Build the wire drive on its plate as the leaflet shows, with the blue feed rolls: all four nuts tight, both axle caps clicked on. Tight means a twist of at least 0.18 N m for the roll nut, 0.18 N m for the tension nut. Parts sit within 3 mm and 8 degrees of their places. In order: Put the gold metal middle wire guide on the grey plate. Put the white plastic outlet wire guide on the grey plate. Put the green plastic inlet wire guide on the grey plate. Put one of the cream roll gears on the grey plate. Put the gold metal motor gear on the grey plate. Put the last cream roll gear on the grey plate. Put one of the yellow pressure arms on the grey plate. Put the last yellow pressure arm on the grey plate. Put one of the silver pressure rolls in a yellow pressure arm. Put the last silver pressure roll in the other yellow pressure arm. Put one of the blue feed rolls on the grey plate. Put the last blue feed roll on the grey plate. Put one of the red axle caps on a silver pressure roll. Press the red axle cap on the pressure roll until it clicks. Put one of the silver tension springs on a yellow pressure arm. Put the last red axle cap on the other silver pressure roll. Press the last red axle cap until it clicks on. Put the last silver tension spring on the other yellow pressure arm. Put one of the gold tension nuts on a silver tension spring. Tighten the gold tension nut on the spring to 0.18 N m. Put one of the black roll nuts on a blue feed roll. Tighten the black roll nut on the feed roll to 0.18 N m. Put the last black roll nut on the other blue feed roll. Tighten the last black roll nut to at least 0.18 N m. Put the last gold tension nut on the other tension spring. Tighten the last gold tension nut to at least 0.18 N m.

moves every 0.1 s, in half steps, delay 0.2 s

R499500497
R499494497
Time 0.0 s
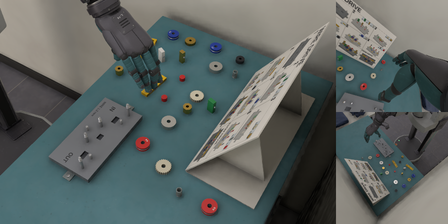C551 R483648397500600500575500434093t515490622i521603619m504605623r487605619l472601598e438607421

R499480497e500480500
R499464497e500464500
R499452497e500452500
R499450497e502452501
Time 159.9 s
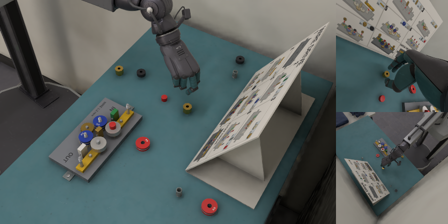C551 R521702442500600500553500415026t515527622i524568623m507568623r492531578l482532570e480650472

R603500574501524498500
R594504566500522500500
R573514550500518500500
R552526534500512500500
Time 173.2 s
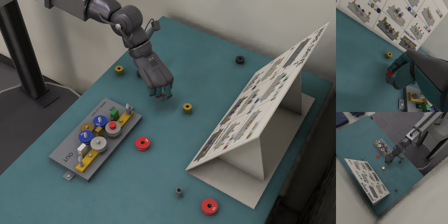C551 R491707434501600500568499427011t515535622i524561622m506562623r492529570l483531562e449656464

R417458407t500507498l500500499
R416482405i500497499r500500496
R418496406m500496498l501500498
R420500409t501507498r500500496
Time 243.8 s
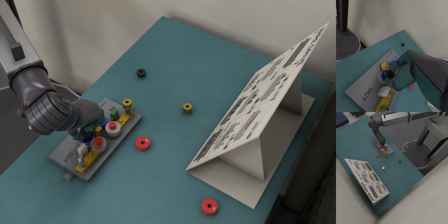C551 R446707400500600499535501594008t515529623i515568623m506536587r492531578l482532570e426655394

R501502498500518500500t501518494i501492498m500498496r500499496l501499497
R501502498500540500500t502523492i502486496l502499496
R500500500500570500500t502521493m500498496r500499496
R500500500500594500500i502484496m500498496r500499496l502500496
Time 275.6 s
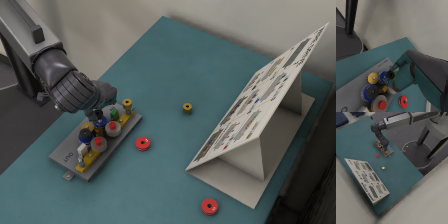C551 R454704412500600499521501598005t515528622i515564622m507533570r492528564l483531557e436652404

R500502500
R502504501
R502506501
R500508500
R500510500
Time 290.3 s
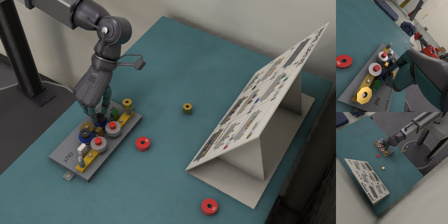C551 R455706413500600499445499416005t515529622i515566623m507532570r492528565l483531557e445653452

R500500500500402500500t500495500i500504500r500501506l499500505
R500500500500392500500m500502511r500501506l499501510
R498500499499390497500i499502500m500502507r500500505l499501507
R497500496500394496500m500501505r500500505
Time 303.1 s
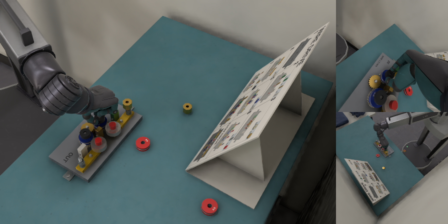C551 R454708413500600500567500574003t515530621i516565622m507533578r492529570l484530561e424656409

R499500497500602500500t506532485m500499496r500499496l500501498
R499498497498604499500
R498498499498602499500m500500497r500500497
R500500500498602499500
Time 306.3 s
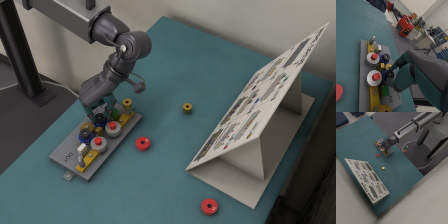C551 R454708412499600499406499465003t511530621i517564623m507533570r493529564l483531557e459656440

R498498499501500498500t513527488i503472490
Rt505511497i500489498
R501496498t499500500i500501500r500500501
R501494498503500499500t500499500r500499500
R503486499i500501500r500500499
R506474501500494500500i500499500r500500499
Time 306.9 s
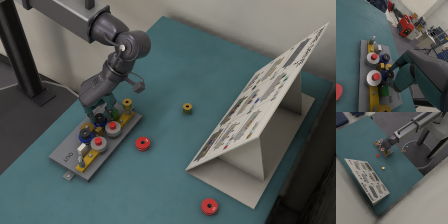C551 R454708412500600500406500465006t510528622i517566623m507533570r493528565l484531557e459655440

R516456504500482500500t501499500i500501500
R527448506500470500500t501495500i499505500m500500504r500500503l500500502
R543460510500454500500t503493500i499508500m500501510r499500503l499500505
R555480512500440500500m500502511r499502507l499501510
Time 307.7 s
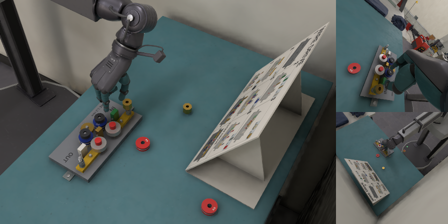C551 R470697417499600501441500419017t514522621i516573623m507535584r492529573l482531564e462646453

R564502517499430497500r500501503
R564502517501430498500r499501503l500501502
R565500516501428498500l500501502
R566500517499428497500
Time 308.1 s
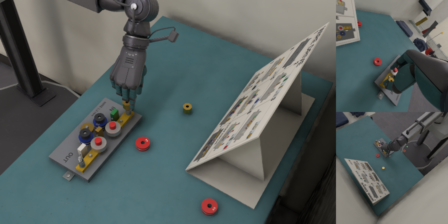C551 R482697420499600500481500402018t515522622i515573623m506536586r492530576l482531568e461646459

R564500517499430497500l500501502
R562500516502430497500
R563500515502430497500
R563502515500430496500
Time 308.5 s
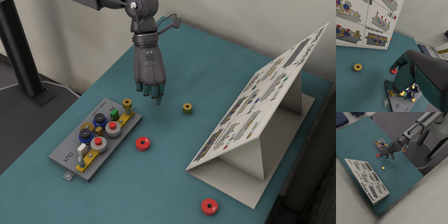C551 R497697424499600500538501408018t515522622i515573623m506536586r491531578l481532570e461646459

R558508514499436497500
R551518510501444498500
R539538508501458498500
R528554504502470497500
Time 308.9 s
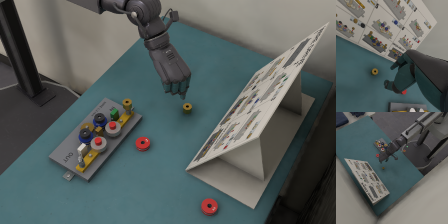C551 R509699428498600499575501434018t515522622i515573623m506536586r491531578l481532571e465647455

R513546501502482497500
R505528498501492498500
R500514500
hold
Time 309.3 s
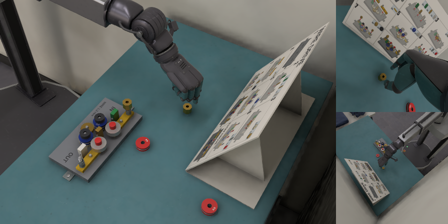C551 R513707429500600500584500446018t515522622i515573623m506536586r491531578l481532571e466655452

hold
hold
R501500498500508500500
R500502500500516500500
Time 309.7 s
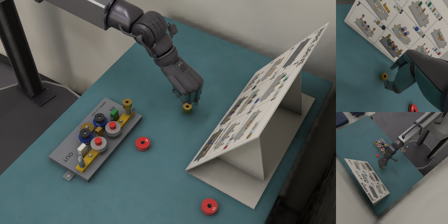C551 R513708429500600500584500446018t515522622i515573623m506536586r491531578l481532571e466655452

R500510500500518500500
R500522500500516500500
R500534500500512500500
R500542500500508500500t500503500i500493500
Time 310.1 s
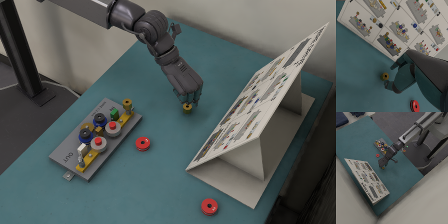C551 R514711429500600500577500436018t515522622i515573623m506536586r491531578l481532571e468657455

R498532499t500506500i500490499
R499518497
Rt500505500i500497500
Rt500505499i500502500
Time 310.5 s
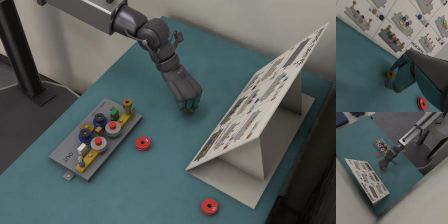C551 R514716429500600500575500434009t515526622i515565623m506536586r491531578l481532571e468663456

Rt500501499i500501500
Rt501505498i501496499m500500499r500500498l501500499
Rt501509497i501490498m501498496r501499496l502499496
Rt501511497i501489498
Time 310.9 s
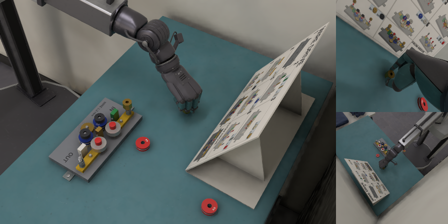C551 R514717429500600500575500434007t515529622i515566623m506536586r491531578l481532570e468663456

Rt501511497i501490498m501498496r500499496l502500496
Rm500498496r500499496l502500496
Ri502489498m500498496r500499496
Rm500499496r500499496l501499496
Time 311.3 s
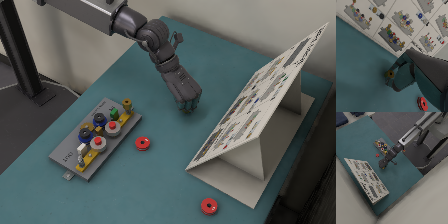C551 R514717429500600500575500434004t515530621i515564622m507534581r492530573l483531564e468663456

R497496498m500499496r500499496l500499496
R496486495500496500500i501490498m500499496r500499496l500499496
R485464487500488500500t501511496i501491498m500499496r500499496
R471436474502476501500m500499496r500499496l500500498
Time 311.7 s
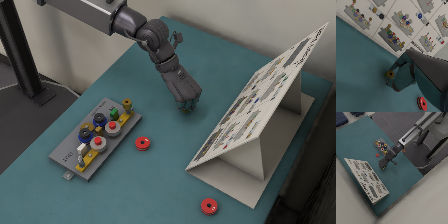C551 R513716429500600500576500435003t515529622i516563622m507532576r492529570l483530560e468662455

R451420461502462501500
R434420449501448498500m500500497r500500496l500501499
R421438440501438498500
R417464435500434500500
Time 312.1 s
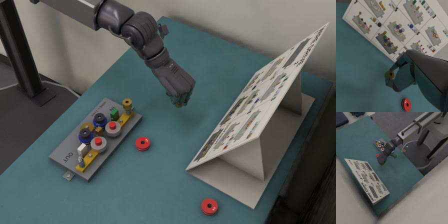C551 R502699421500600500593500462003t515529621i516563622m507532572r492528566l483530557e457649444

R415486434502432501500m500501498r500501498
R415496434502432501500
R415498434502432501500
R414500436502432501500
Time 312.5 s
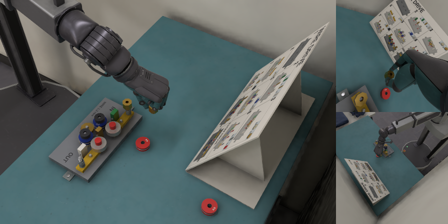C551 R484696408500600499599500510004t515529621i516563622m507533570r492529564l483531557e441645422

R414502436502430501500
R415502434502430501500
R415500434502432501500
R414500436501434503500
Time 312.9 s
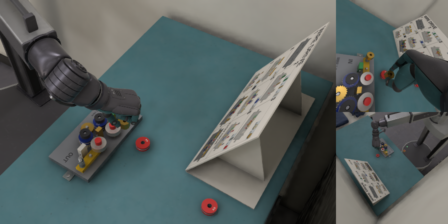C551 R469696397501600499586500552004t515529621i516563622m507533570r492529564l483531557e432646400

R421502440503436504500
R429502447503442504500
R442504456501454503500
R457506467501466503500
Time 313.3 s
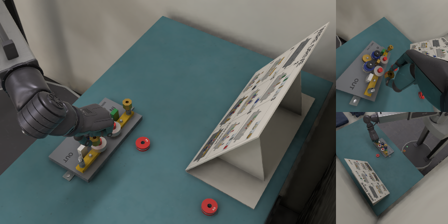C551 R451696383501600500551500586004t515529621i516563622m507533570r492529564l483531557e427646381

R473510478501478503500
R486514488501488503500
R493514496
R498508499499498502500
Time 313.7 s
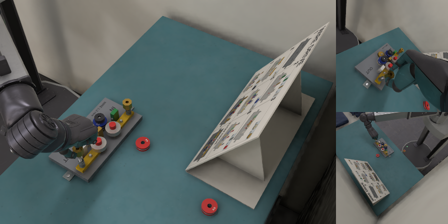C551 R446698380500600500538500593004t515529621i516563622m507533570r492529564l483531557e426647374

hold
hold
Rt502512497l501500500
hold
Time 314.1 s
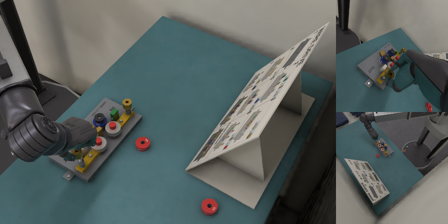C551 R446699380500600500537500593004t515529621i516563622m507533570r492529564l483531557e426648374

hold
R501502498
R503504499
R502506501
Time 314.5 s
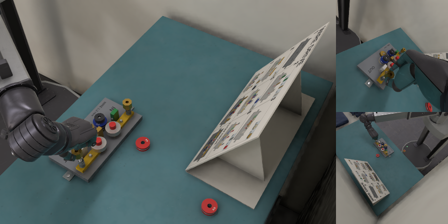C551 R446699380500600499537501593004t515529622i516563622m507533570r492529564l483531557e426648374

R502508501
R500510500
R501512498
R500512500
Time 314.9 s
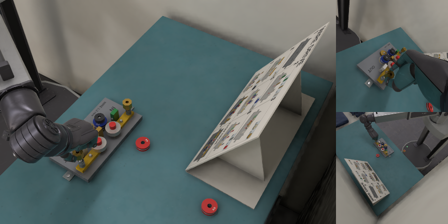C551 R446701380500600499537501593003t515529622i516564622m507533570r492529564l483531557e427650374

R500512500
R500508500
hold
hold
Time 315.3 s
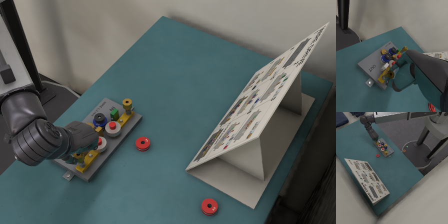C551 R446703380500600500537500593003t515529622i516564622m507533570r492529564l483531557e427652374

R499500497500524500500
R501500498500552500500
R501500498500582500500
R501500498500604500500
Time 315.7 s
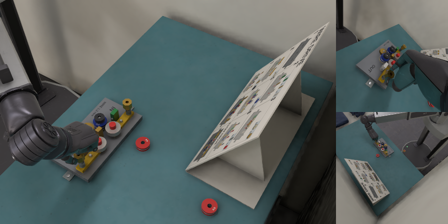C551 R446703380499600500553501585003t515530622i516564623m507533570r492529564l483531557e423652376

R501498498498614499500
R501498498498618499500
R499500497498618499500
R499498497498618499500
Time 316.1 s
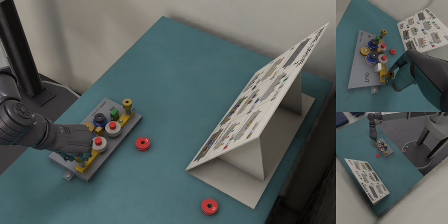C551 R446703380498600500597501523003t516530622i516564623m507533570r492529564l483531557e410651391

R498498499498618499500
R498500499498618499500
R498500499497612501500
R500498500497608501500
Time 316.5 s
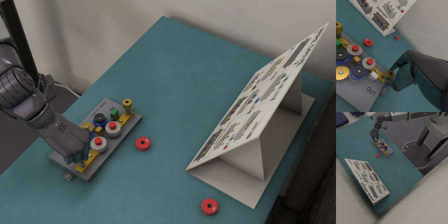C551 R446704379500600502575502433003t516531622i516565623m507533570r492529564l483531557e409651413

R500500500497608501500
R501500498496610503500
R499500497498614503500
R499500497498616503500
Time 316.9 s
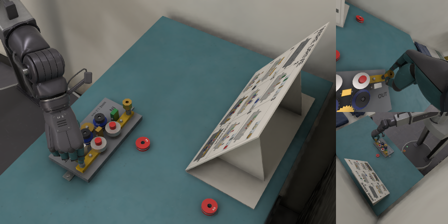C551 R446704379501600501505501400003t516530622i516564623m507533570r492529564l483531557e422651424

R499500497498604503500
R498500499498586503500
R498498499501554503500
R501498498501524503500
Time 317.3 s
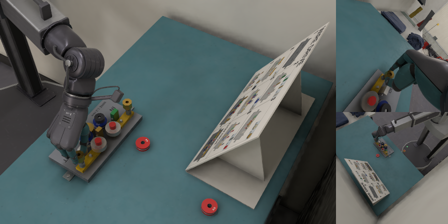C551 R446703379501600500445500416003t516530622i516563622m507533570r492529564l483531557e440651422

hold
R498500499
hold
hold
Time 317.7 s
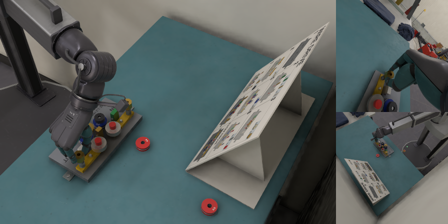C551 R446703379500600500437500423004t516529622i516563622m507533570r492529564l483531557e443652420

R500500500t500507498i500494499
R502502501500496500500t500502500i500499500r500500499
R501502503500478500500t500499500i500501500r500500501
R501502503501456498500r499500500
R500502500501430498500t500499500r499500500
R500500500500408500500t500498500i500499500r500500499
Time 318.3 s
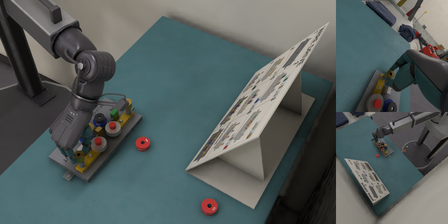C551 R446704380500600500449500414006t516528622i516566623m507533570r492529565l483531557e439652423

R500500500500398500500t500496500i500502500
R500500500499394497500t500495500i500503500
R498500499499396497500t500497500i500503500
R498498499499396497500t500499500
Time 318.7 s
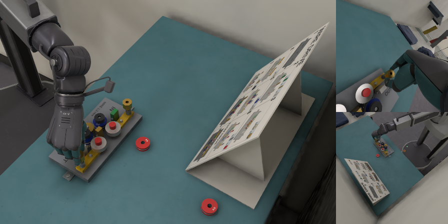C551 R446704380499600501517501401010t516525622i516568623m507533570r493529565l483531557e423651425

R499498497499396497500t500501500m500500503r500500502l500500502
R500498496500396496500
R500500496502396497500m500502505r499500503l499500505
R500500496502394497500t499501500m500502507r499500503l500499507
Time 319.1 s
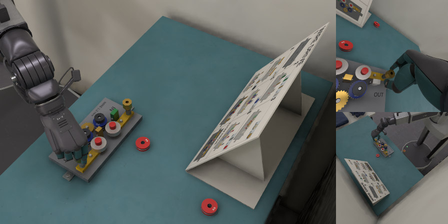C551 R446704380498600500580501439012t516524622i516570623m507533572r493529566l483531558e410651415

R499500497501394498500i499500500m500501506r499502509l500501509
R501500498501396498500m500500508l500501505
R501500498503396499500m499502509r499502506l500501503
R502500497503394499500m499502507l500501502
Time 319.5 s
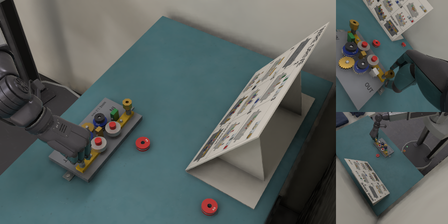C551 R446704380499600499599501511012t515525622i515570623m507534579r492530574l482531566e408652396

R502500497503394499500m500501503r500500502l500501505
R501500498503396499500m500501501
R501500498502396501500r500500501l500501502
R501500498502402501500t500502500i500495500m500501501l500501501
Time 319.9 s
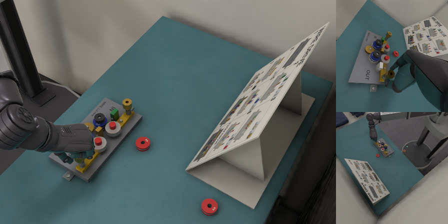C551 R446704380500600498565501576012t515525622i515570623m506536586r491531578l482532570e419652379

R503500499503436502500t500505500i501492499
R501502498t500505500
Rt500505500i500499500
Rt500504499i500496500r500500499
